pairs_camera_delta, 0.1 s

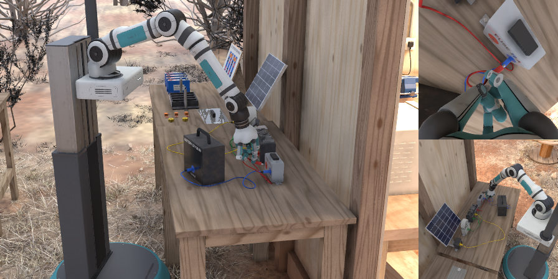R 173 79 2193, 27 89 37, -1 39 -92, 31, tips 0 32 91, 5 -6 149, 3 10 150, -16 22 108, 18 6 106. Base. Camera 897, -1 -94 -33

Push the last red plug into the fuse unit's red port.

position x=-2 y=+2 z=+30 rotation rx=+3.4 ry=-5.9 rz=-7.4 grip=-15 thumb thumb_x=+0 thumb_y=-4 thumb_z=+10 index index_x=-1 index_y=+2 index_z=-1 middle middle_x=+0 middle_y=-3 middle_z=-1 ring ring_x=+0 ring_y=+0 ring_z=+0 little little_x=+5 little_y=+2 little_z=-15 | base forward=+0 left=+0 turn_left=+0.0
